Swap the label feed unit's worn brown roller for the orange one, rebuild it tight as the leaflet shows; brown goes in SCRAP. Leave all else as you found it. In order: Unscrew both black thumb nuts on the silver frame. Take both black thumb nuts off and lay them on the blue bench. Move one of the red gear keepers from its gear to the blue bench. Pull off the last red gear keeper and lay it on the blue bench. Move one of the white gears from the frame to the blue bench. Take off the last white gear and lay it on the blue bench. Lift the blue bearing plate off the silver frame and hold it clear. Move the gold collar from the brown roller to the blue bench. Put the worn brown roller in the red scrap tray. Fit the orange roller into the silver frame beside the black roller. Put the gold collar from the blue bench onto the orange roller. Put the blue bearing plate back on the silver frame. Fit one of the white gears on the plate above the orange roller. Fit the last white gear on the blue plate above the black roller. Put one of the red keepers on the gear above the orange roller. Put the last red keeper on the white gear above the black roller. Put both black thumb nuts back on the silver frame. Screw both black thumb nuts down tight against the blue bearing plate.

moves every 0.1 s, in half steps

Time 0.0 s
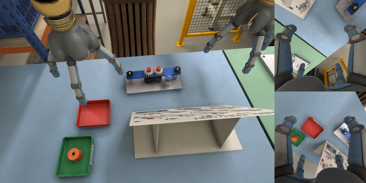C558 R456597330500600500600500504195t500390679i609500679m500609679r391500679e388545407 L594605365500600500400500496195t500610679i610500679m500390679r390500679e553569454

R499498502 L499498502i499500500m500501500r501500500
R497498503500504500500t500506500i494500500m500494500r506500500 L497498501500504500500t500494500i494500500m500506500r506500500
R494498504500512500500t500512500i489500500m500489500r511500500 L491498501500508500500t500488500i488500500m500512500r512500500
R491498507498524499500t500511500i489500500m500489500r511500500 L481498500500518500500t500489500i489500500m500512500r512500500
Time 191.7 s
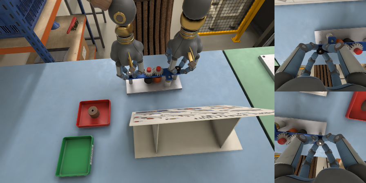C558 R488631356500600500416500554026t500477680i523500680m500523679r478500680e410494377 L543631362501600500432500427027t500523679i521500680m500476679r475500679e582565459

R501498503500502500500t500515491i479500487m500479488r522500487 L501500503499504502500t500489495i485500491m499516492r515500492
R501498503500532500500m500480489 L501498503499534502500
R501496503500570500500i480500489m500481489 L501498503500570500500i486501492
R501496503500590500500t500513493 L501498503500590500500t500490495i485501492m500516492r515499493
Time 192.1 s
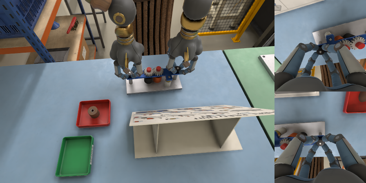C558 R488631356500600500432500573024t500478678i522500678m500522678r479500679e408499380 L543631362500600500415500447024t500521679i520499679m500477679r477500678e582565459

R501496503500596500500 L502498504500596500500t500488494i483501491m500518491r517499492e515494486
R501496503500596500500 L502498504500598500500t500487493i481501489m500520489r519499490
R501496503500594500500 L502498504500596500500t500486493i480501489
R501496503499594502500 L502498504500596500500m498520489
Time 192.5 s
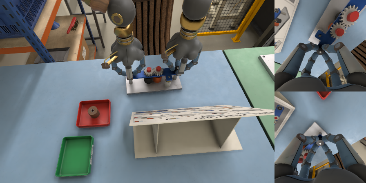C558 R488632356501600500489500599024t500478678i522500678m499522678r479500679e403511391 L543631362500600500400500508024t500521679i520500679m501478679r477500678e585565458

R501496503499596502500 L502498504500598500500
R501496503499596502500 L503498502500598500500
R501496503500598500500 L503498502500598500500e520492482
R501496503500598500500 L503498502500600500500
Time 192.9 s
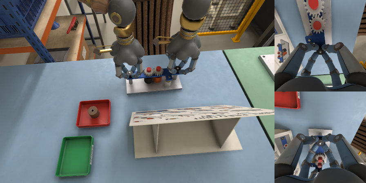C558 R488632356501600500566499576024t500478678i522500678m499522678r478500679e402524403 L542632362500600500440500580024t500521679i520500679m501478679r477500678e588564457

R502496504499598502500e515568560 L503498502500600500500
R502496504499598502500 L503498502500600500500
R502496504500598500500 L504498500500600500500
R502496504500598500500 L504498500500600500500
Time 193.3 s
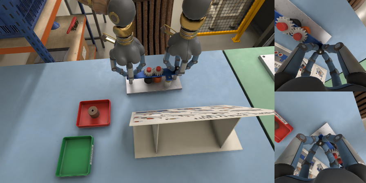C558 R488632356501600500599499511024t500479678i522500678m499522678r479500679e405538417 L543632362500600500512500599024t500521679i520500679m501478679r477500678e591563455

R502496504500598500500 L503498499500600500500
R502496504500600500500 L503498499500602500500e530486474
R502496504501602503500 L503496499500602500500
R503496502501602503500 L503498499500604500500
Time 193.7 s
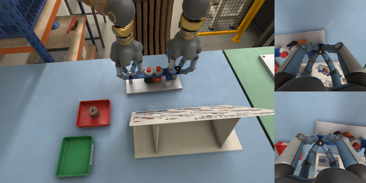C558 R488632356501600500579500439024t500479678i522500678m499522678r479500679e415552430 L543632363500600500578500563023t500521679i520500679m501478679r477500678e597562452

R503496502500602500500 L503498499500604500500
R502496504500602500500 L503496499499606502500
R502496504499604502500 L501496498499608502500e539476465
R503496502499606502500 L501498498499608502500
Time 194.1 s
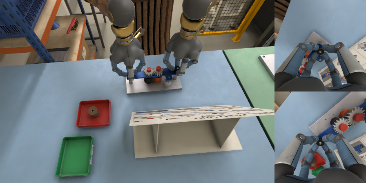C558 R488632356501600500513500401024t500479678i522500678m500522678r479500679e430563443 L543632362500600500599500488023t500521679i521500679m501478678r477500678e604558447

R503496502499608502500 L501498498499608502500
R503496502499608502500 L500496500500610500500
R503496502499608502500 L500498500500610500500t500486492i480499488m497520489r518501490
R503496502499608502500t500512494i482499490m500483491r519501490 L500498500501610503500t500488493i482499490m497518490r517501491
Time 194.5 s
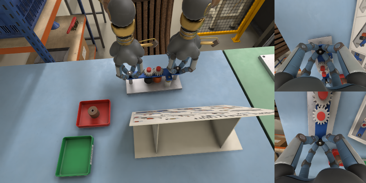C558 R488632356501600500436501423024t500478678i522500678m499521678r479500679e452570454 L543632362501600500558499418023t500521679i521500679m501478679r477499678e612552440

R502496504499604502500t500506497i492500496m500492496r509500496 L500496500501608503500t500494497i492500496m499508496r508500496e538456453
R502496504499600502500t500500499i501500500m501500500r500501500 L499496502499604502500t500501500i500501500m501500500r500499500
R501496503499580502500t500499500i501500500m500501500r499500500 L497498501500582500500t500501500i501501500m501499500r499499500
R501498503499540502500t500498500i502500500m500501500r499500500 L499498502502540501500t500502500i502501500m500499500r499500500
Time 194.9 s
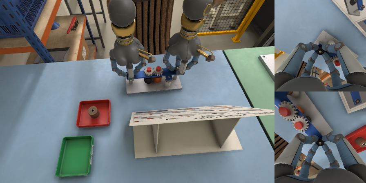C558 R488632356501600501402501480026t500477679i523500679m499523679r477500680e463571457 L543632362500600500493500400026t500522679i522499679m501476679r476500679e619543431

Rt500498500i502500500m500502500r499499499 Lt500502500i502501500m500498500r498500500
Rt500497500i504500500m500503500r498499499 Lt500504500i504501500m500497500r497500500
Rt500495500i505500500m500505500r495499499 Lt500506500i506500500m500494500r494500500
R501498505498500499500r494499499 Lm500496500r496500500
